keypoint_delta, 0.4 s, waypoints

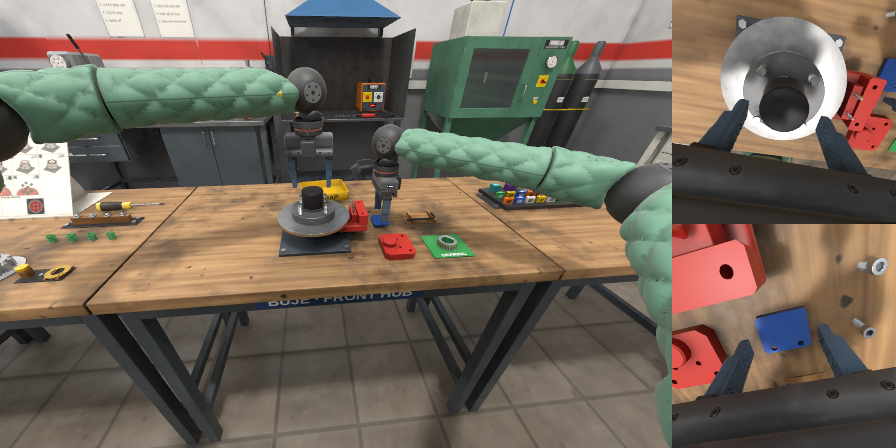R 139 366 663, 0 100 0, -9 0 100, 72. L -63 243 597, 0 100 1, 100 -1 4, 76. Base. Head -6 31. Camera 409, 0 53 85, 100 0 0

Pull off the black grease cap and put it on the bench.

L500543500 B500500500
